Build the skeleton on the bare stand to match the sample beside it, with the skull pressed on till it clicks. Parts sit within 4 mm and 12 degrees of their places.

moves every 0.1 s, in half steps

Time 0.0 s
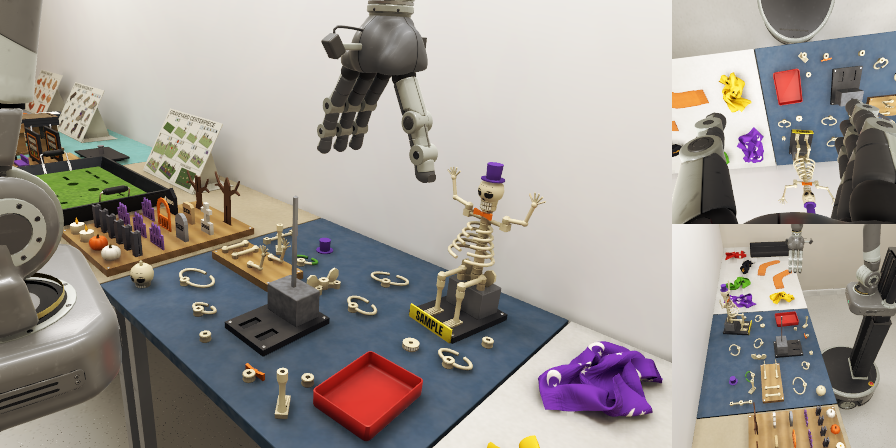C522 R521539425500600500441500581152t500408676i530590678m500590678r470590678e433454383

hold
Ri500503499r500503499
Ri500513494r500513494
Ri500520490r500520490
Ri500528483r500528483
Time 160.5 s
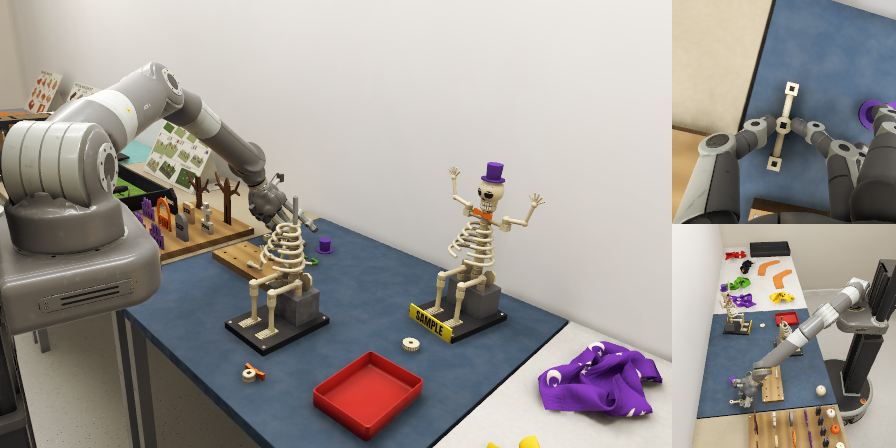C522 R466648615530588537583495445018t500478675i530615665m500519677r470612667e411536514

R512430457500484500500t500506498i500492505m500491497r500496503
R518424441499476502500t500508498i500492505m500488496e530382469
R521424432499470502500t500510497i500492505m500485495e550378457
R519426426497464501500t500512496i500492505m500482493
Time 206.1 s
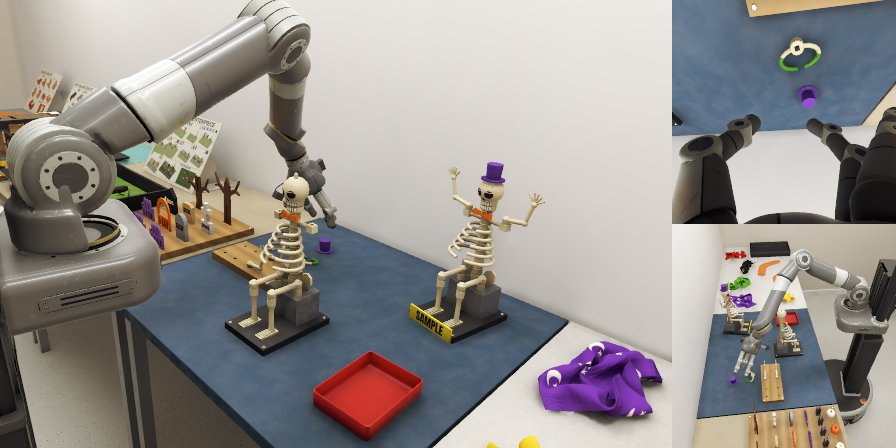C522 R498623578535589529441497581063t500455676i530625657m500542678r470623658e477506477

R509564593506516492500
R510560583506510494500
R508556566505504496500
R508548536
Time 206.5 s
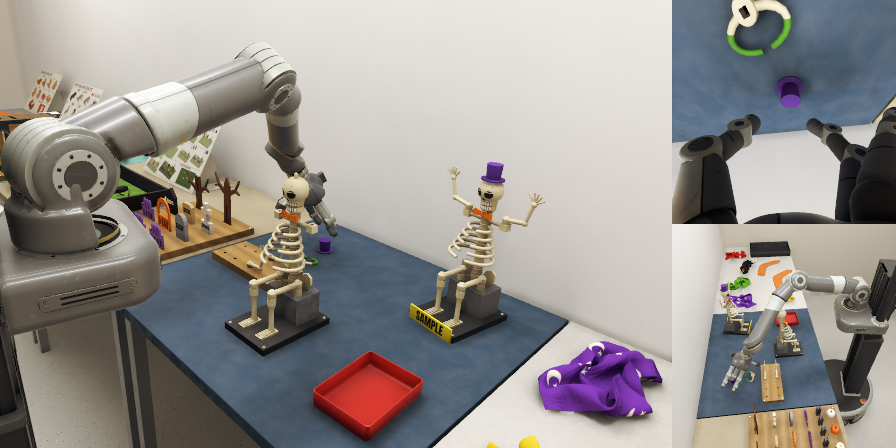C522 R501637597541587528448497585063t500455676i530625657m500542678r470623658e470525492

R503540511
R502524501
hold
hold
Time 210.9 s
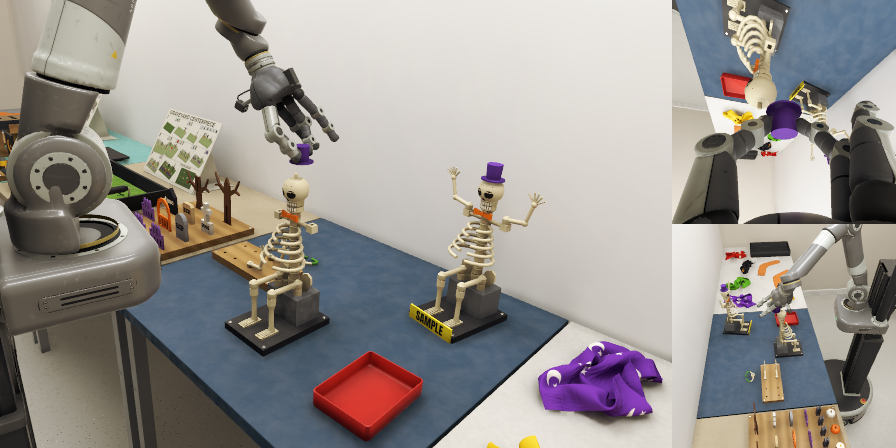C522 R487559510547586481546494588026t500474675i530601674m500524677r470595676e434456436

R490498451
R497524480
R502524496
hold
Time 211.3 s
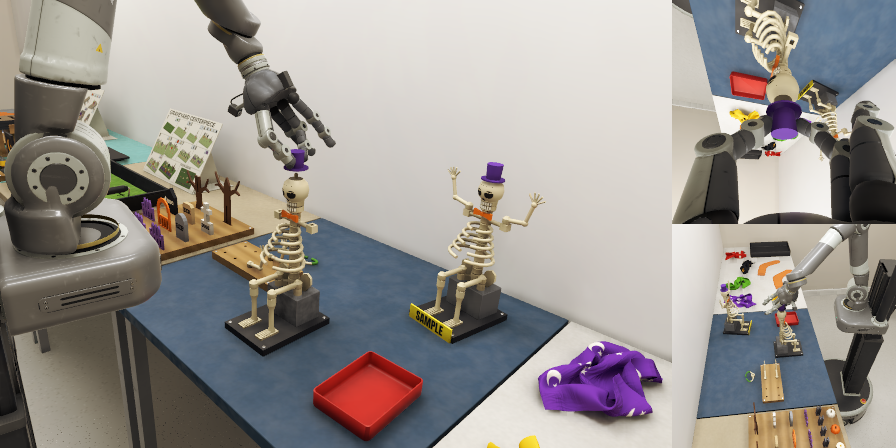C522 R485562503546586480547495588026t500474675i530601674m500524677r470595676e429454433

hold
hold
hold
R501502498
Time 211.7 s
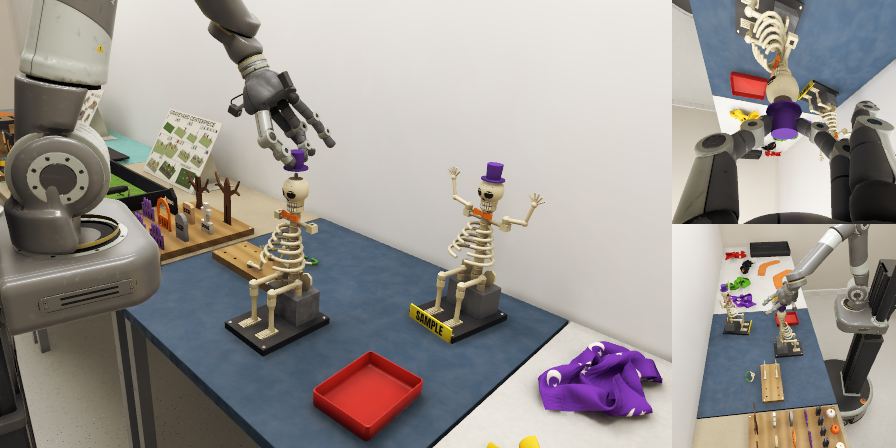C522 R485561503546586480547495588026t500474675i530601674m500524677r470595676e429454433

R499504497497500501500
R499506497
R500510500
R500510500
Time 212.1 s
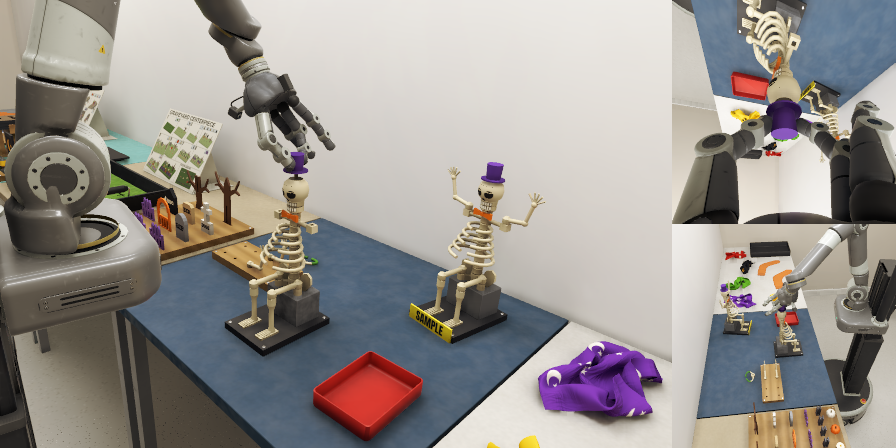C522 R485563503546586479547496588026t500474675i530601674m500524677r470595676e431455434

R501508498
R501510498
R500510500
R500510500
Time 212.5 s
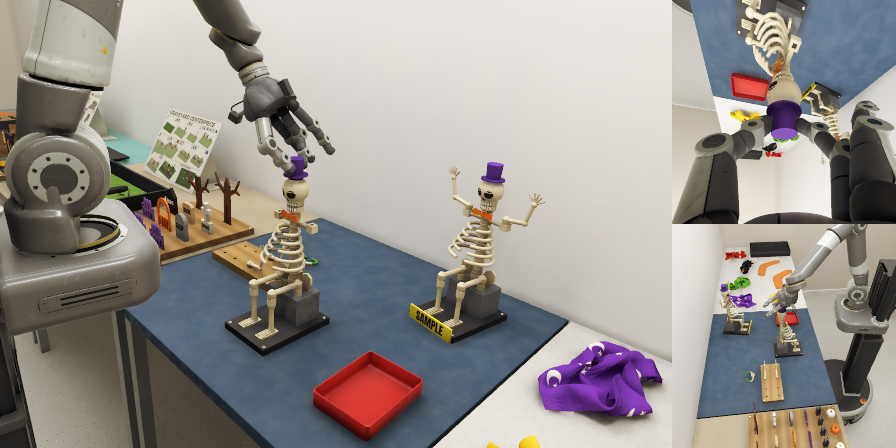C522 R485565503546586479547496588026t500474675i530601674m500524677r470595676e432455435

R500510500
hold
R498502499
hold
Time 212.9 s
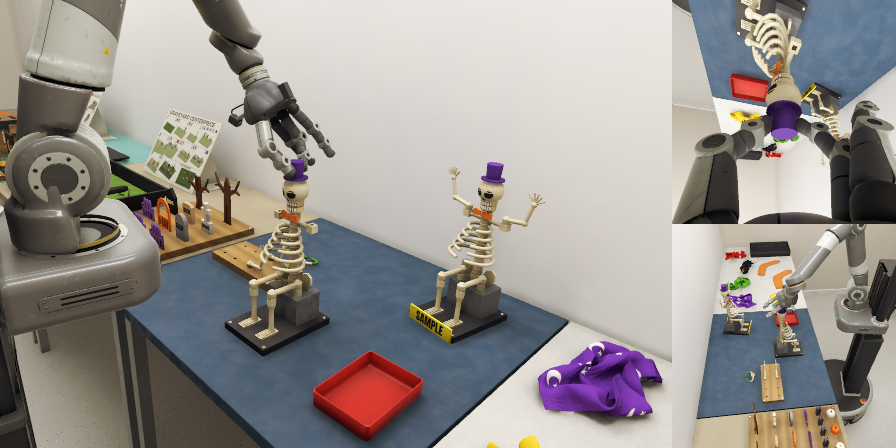C522 R485567503546586479547496588026t500474675i530601674m500524677r470595676e433455435

R500500500
hold
Rt500508498i500503498m500489497
Rt500501500i500501500m500499500
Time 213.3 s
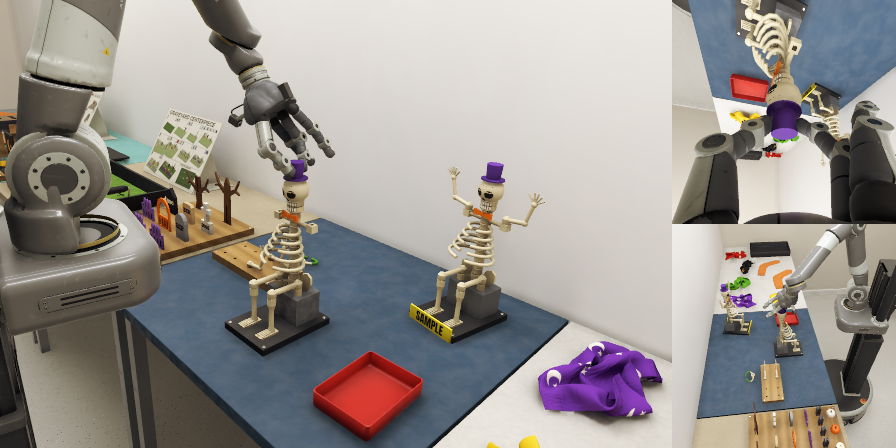C522 R485567503546586479547496588027t500474675i530601674m500524677r470595676e433456435

Rt500498500m500501500
Rt500497500m500502500
Rt500496500m500503500
Rt500494500i500507496m500506500r500508496
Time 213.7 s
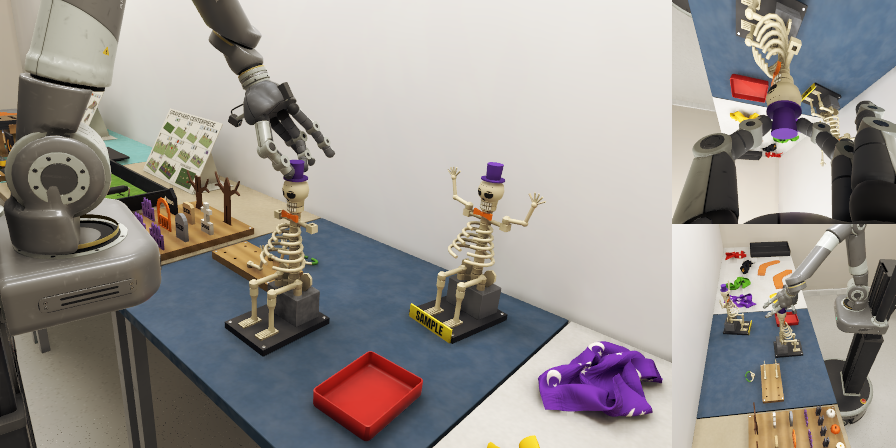C522 R485567503546586479547496588033t500471676i530602674m500527678r470595676e433456435

Rt500494500i500513491m500506500r500519490
Ri500511492r500520488
Ri500510493r500518488
Ri500512491r500512490
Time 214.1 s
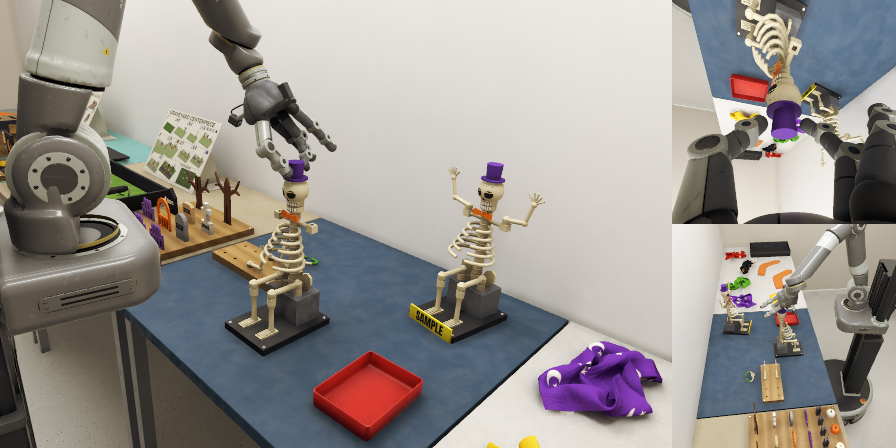C522 R485567503546586479547496588044t500465676i530614666m500533678r470615664e433456435

Ri500510492r500509493
hold
R500494500i500504496
R500482500i500502498
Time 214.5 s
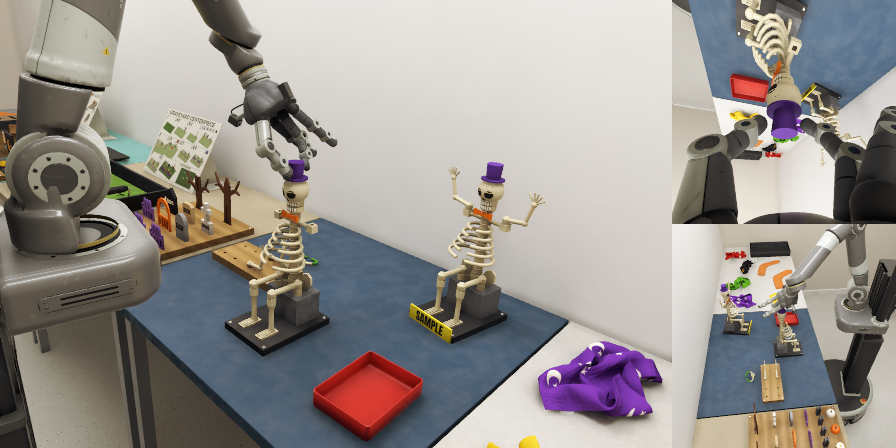C522 R485566503546586479547496588044t500465676i530623658m500533678r470625657e433455435

R498468499i500502498
R499456497i500504497
R501454498
R502464501i500502498
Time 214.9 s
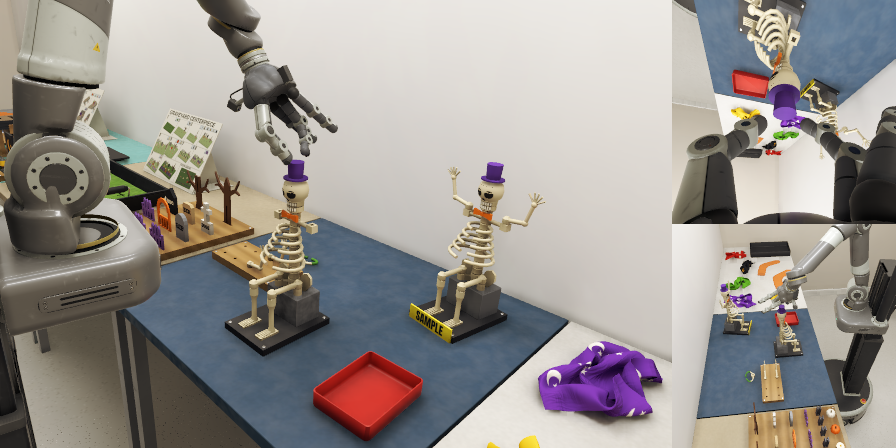C522 R485557502546586479547496588044t500465676i530624657m500533678r470624657e427454432

R502478501
hold
hold
hold
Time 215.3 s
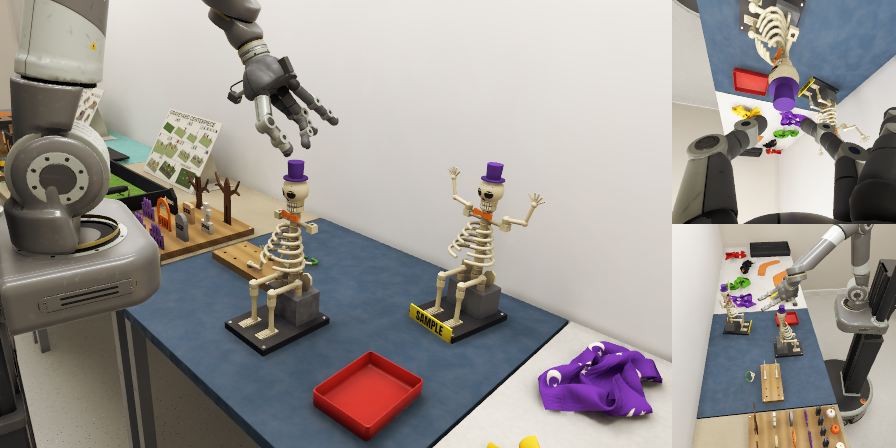C522 R485555502546586479547496588044t500465676i530625656m500533678r470624657e426454431

R483492514t500504500m500496500
R467488528501502503500t500512500m500488500
R465518549503506511500r500500499
R470554568508510518500t500504499i500498501m500495498r500499500e583526549
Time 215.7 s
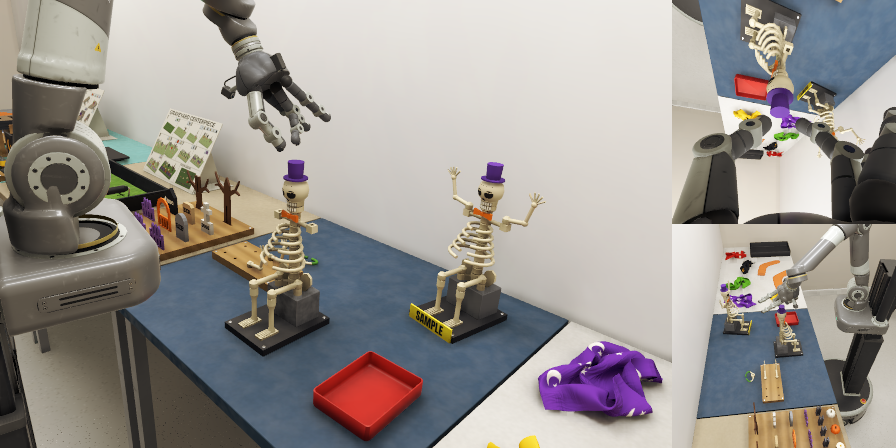C522 R479555509542588479549497587028t500473676i530625657m500524678r470624658e430455435

R484582573511512522500t500502500i500499500m500498500r500501499
R490592569513512523500t500503499i500500501m500495499r500503497
R488594569513512523500t500509498i500497503m500486497r500501499
R491596568515514522500t500501500i500501500m500499500r500504497
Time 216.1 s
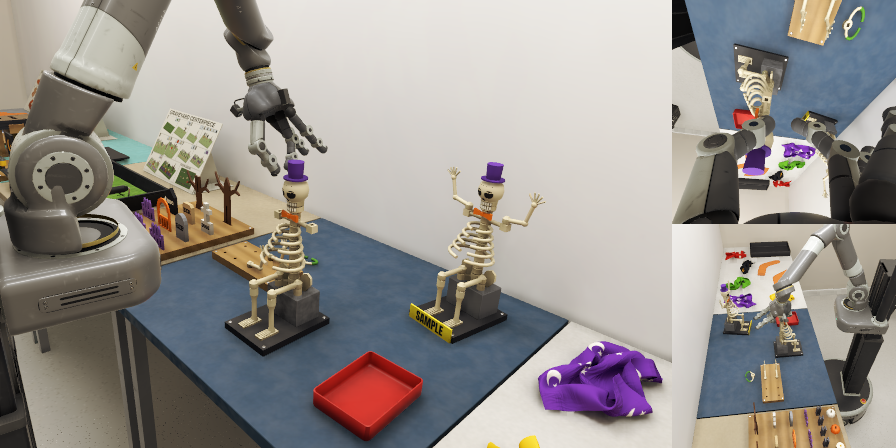C522 R476574525525595483558499582017t500477675i530623658m500517677r470620661e450465448

R494598567517514523500t500506499i500497503m500493498r500502498e576560545
R490598565517512523500t500498501i500502498m500506502r500505496e573564542
R491598563518512521500e565566539
R490598565519512519500m500506502e559568538
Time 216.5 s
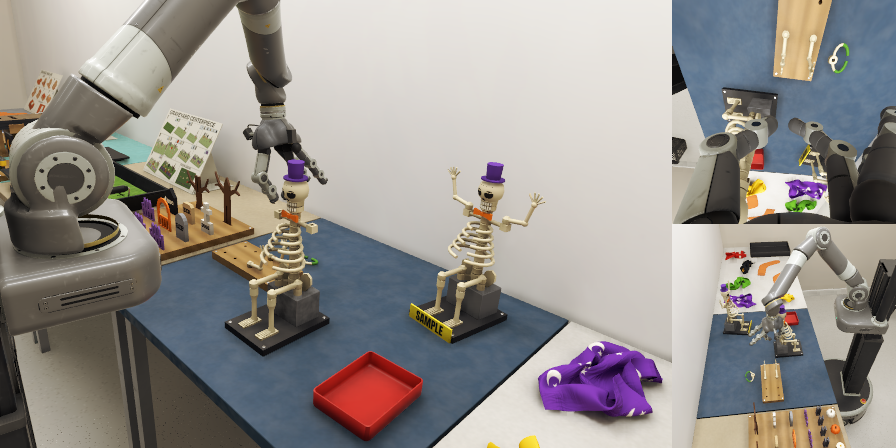C522 R473596540508599492566501575016t500479675i530623658m500518677r470624658e466479459

R489598567515510515500e548572546
R490598565510506510500e534576555
R487598566e520576561
R487596563e507576563
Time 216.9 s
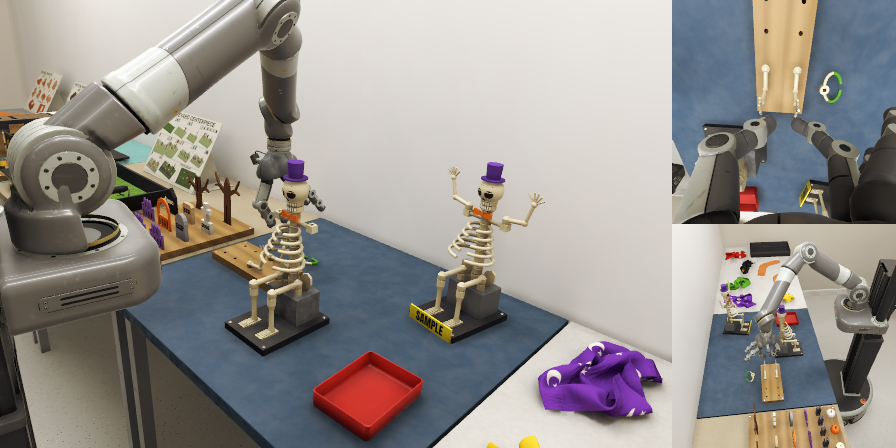C522 R471618555499600498570502572019t500478675i530625657m500520678r470624657e474497472

R490590552
R493578539
R496560520
R500544504
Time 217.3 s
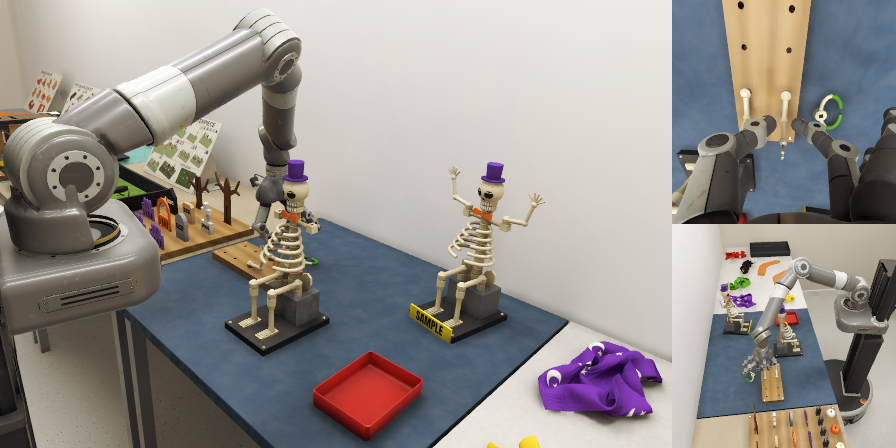C522 R469636563499600498570502572020t500478675i530625657m500520678r470624657e473510483

R502524501
hold
hold
hold
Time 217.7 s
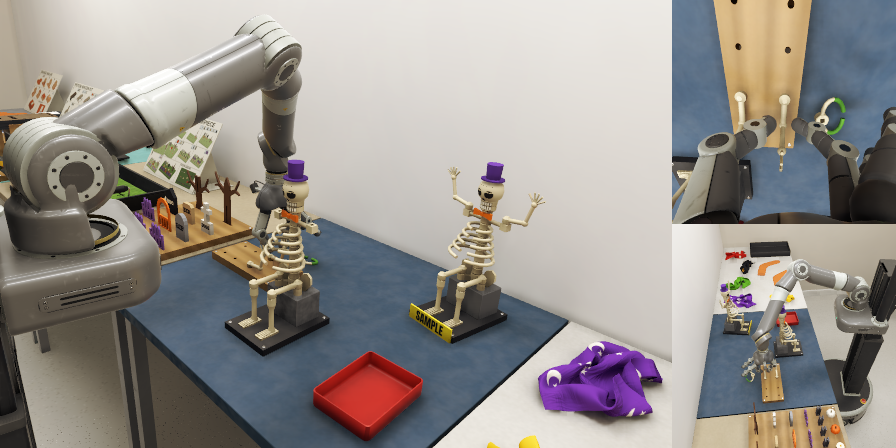C522 R469639563500600499570501572020t500478675i530625657m500520678r470624657e473512484

R503512499503502499500
R504526500
R503532499
R500530500502500501500
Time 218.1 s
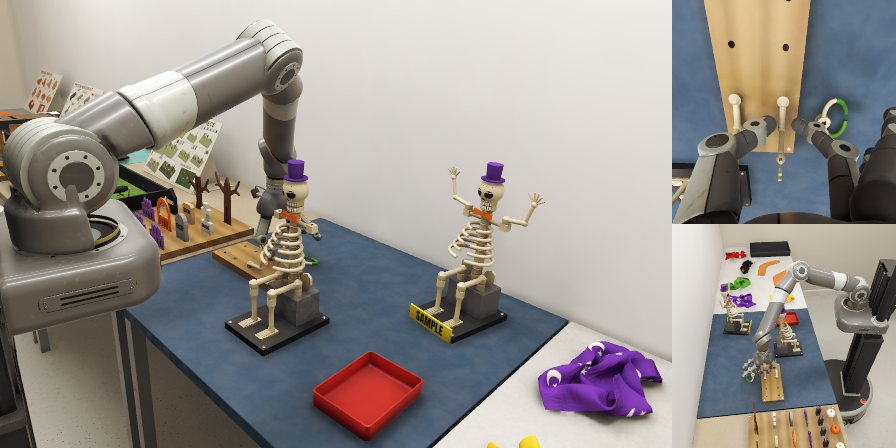C522 R470643563500600500570500571020t500478675i530625657m500520678r470624657e474514484

R499524502
R500516500
hold
hold
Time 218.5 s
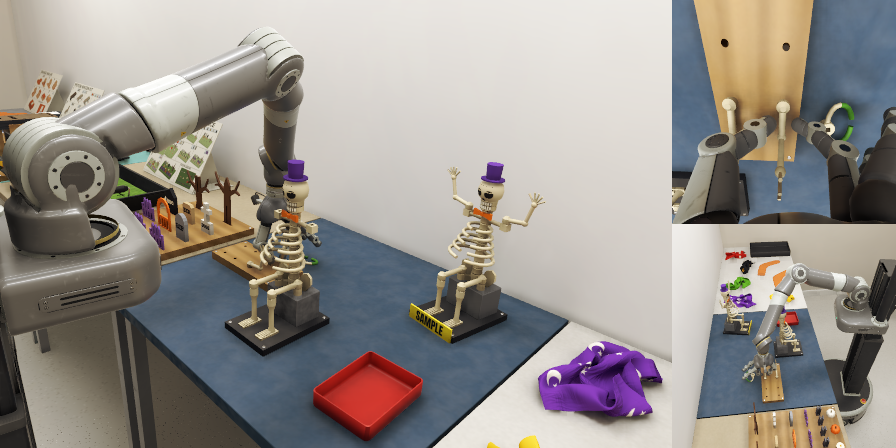C522 R470647563500600501570500571020t500478675i530625657m500520678r470624657e474517485

hold
hold
Rt500503500m500496500
R500500500m500495500
Rt500504500
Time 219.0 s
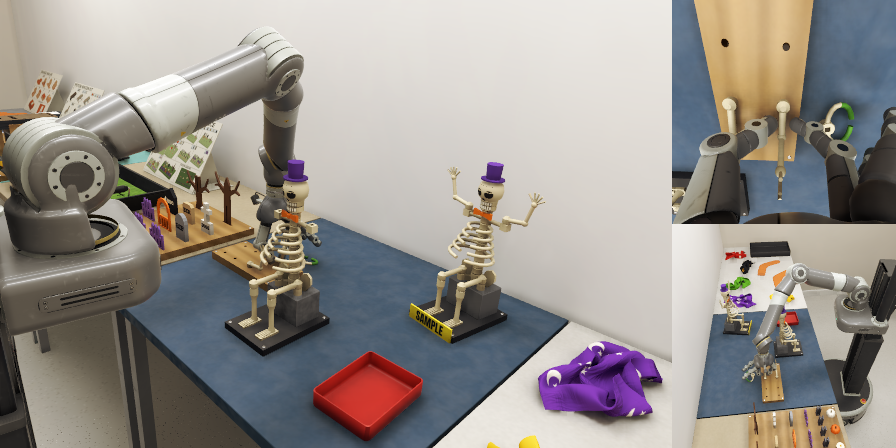C522 R469647563500600501570499571014t500480675i530625657m500517678r470624657e474517485

Rt500504501m500495500
Rm500495500
Rt500504500m500495500
Rt500500499m500495500
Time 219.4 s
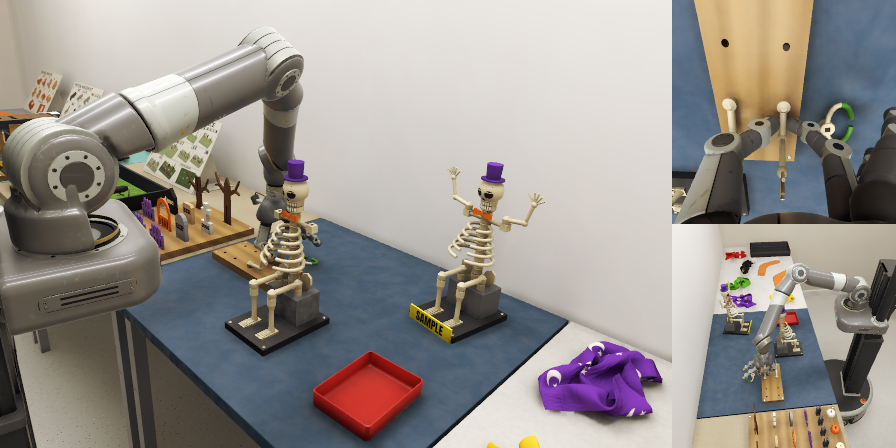C522 R469647563500600501570499571007t500482676i530625657m500513678r470624657e474517485

Rt500503499i500499501m500496498
Rt500508497i500495505m500489495r500496503
Rt500513495i500493506m500483491r500493506
Rt500514494i500493506m500481491r500493506
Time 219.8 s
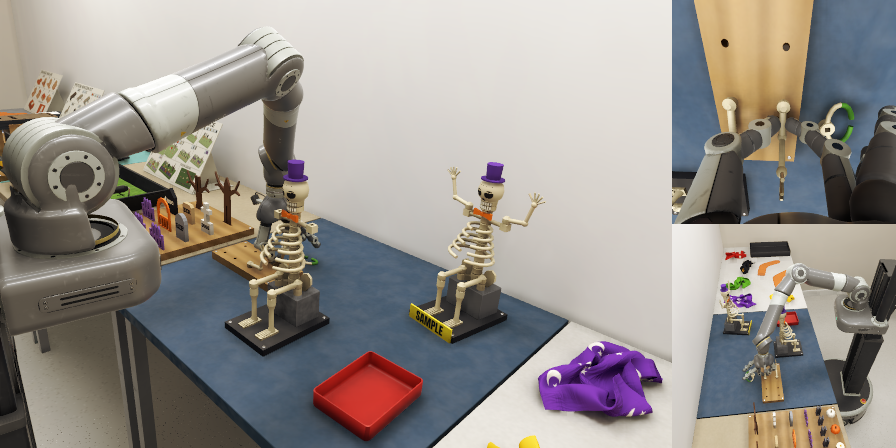C522 R469647563500600501570499571004t500483676i530621660m500511678r470621660e474517485

R500492500i500492506r500492506
R500486500t500513495i500492506r500492506
R500482500i500492506r500492506e504494493
R500478500i500492505r500492505
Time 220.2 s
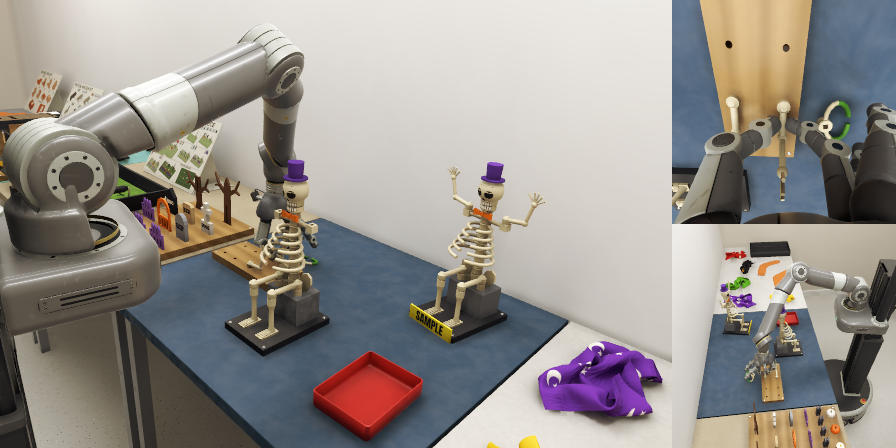C522 R469644563500600501570499571004t500484675i530611668m500511677r470611668e474516484

R501464498i500492505r500492505
R504448497i500493504r500494504
R509426491i500493504r500493504
R515406485i500494503r500496502
